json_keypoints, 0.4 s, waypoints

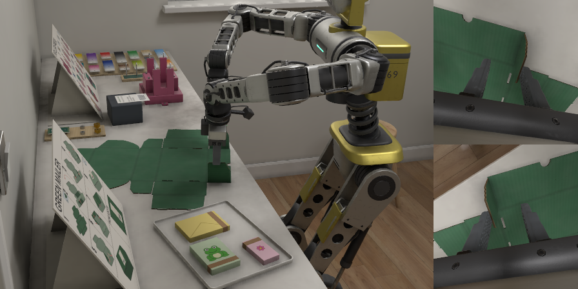R 391 -100 86, 3 21 -98, 10 97 21, 45. L 412 111 86, -1 -21 -98, 10 97 -21, 44. Base. Camera 553 1552 792, -9 -90 -42, -100 9 1
{"right": {"points": [387.3, -124.2, 203.2, 387.6, -131.1, 79.1, 394.0, -68.0, 92.6]}, "left": {"points": [412.4, 136.5, 203.6, 414.9, 142.1, 79.5, 408.5, 79.4, 93.3]}, "base": [0.0, 0.0, 0.000]}

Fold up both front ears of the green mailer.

{"right": {"points": [388.2, -120.4, 160.8, 392.0, -82.4, 44.2, 396.2, -38.3, 69.9]}, "left": {"points": [413.5, 133.5, 162.3, 409.5, 94.9, 45.9, 404.9, 50.9, 71.9]}, "base": [0.1, 0.1, 0.000]}
